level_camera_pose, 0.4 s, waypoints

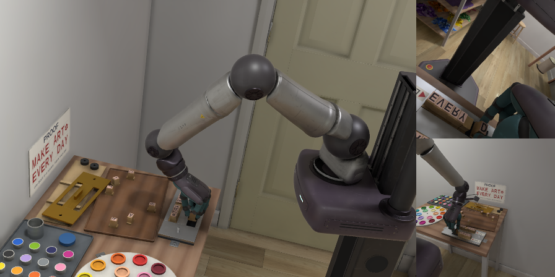R 97 964 1225, 0 100 0, 98 0 -20, 5, tips 15 32 125, 16 60 126, 7 45 65, -10 41 58, -22 41 52. Base. Camera 1005, 7 51 86, 99 -14 0
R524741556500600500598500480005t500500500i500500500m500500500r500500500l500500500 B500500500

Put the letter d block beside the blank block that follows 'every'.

R525742558500600500598500480000t501507498i502493498l501499500
